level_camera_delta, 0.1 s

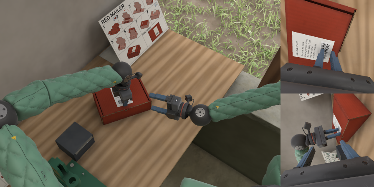R 50 987 667, -91 14 40, 13 99 -5, 80. L -79 1064 724, 0 100 1, 37 1 -93, 19. Base. Camera 1149, 0 81 59, 100 0 0

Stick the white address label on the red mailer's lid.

R500500500 L500503500500500500501 B500500500
